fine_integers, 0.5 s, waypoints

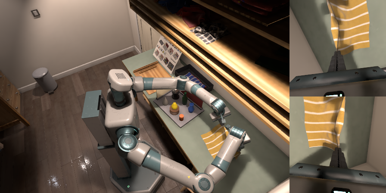R 771 -226 131, 31 4 -95, 94 12 31, 2. L 737 -20 132, 31 4 -95, -94 -13 -31, 2. Base. Camera 240 -702 1318, -3 66 -75, 99 -8 -11
77072,-22609,13088,19248,21888,3513,184,73733,-1984,13159,-21727,19031,-3105,189,0,0,0

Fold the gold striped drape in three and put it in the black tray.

79986,-20561,19895,17643,20263,6195,0,76685,270,19888,-19981,17345,-5255,0,3,-6,0
